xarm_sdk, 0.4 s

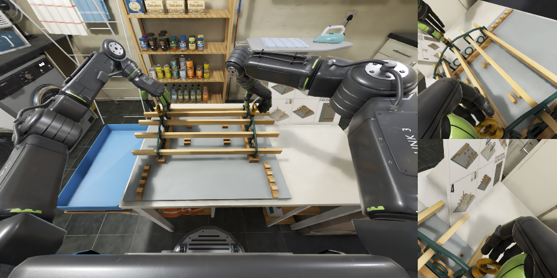R 579 -188 181, 1 -1 -100, 19 -98 1, 34, tips 15 22 124, 21 72 125, 4 71 125, -12 68 121, -28 73 109. L 568 210 181, -1 1 -100, 17 99 1, 35, tips 16 -22 124, 21 -71 125, 4 -72 125, -13 -71 121, -27 -70 110. Base. Head 0 50. Camera 102 1 546, 64 0 -77, 0 -100 0
right.set_servo_cartesian([579.4, -188.5, 181.3, 179.6, -0.5, 11.2])
right.set_gripper_position(305)
right.move_thumb(14.7, 22.4, 123.9)
right.move_index(21.0, 72.3, 124.6)
right.move_middle(4.4, 71.3, 125.0)
right.move_ring(-12.5, 68.2, 121.1)
right.move_little(-27.8, 72.8, 109.1)
left.set_servo_cartesian([567.8, 210.5, 181.5, 179.5, -0.4, 170.5])
left.set_gripper_position(308)
left.move_thumb(16.1, -21.9, 124.4)
left.move_index(21.3, -71.3, 125.2)
left.move_middle(3.8, -72.3, 125.3)
left.move_ring(-12.7, -71.0, 121.3)
left.move_little(-27.0, -70.4, 109.7)
base.move(0.0, 0.0, 0.0)
head.move(0.0, 49.9)

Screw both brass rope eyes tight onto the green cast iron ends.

right.set_servo_cartesian([578.2, -187.1, 201.1, 179.7, 0.2, 52.4])
right.set_gripper_position(306)
right.move_thumb(14.9, 21.5, 124.0)
right.move_index(20.6, 72.0, 124.8)
right.move_middle(4.4, 71.8, 125.0)
right.move_ring(-12.8, 71.4, 121.1)
right.move_little(-27.8, 73.8, 109.1)
left.set_servo_cartesian([567.8, 208.9, 201.0, 179.7, 0.0, 212.0])
left.set_gripper_position(303)
left.move_thumb(15.4, -22.0, 124.4)
left.move_index(20.8, -71.4, 125.2)
left.move_middle(3.8, -71.2, 125.3)
left.move_ring(-12.7, -71.4, 121.3)
left.move_little(-27.6, -73.9, 109.7)
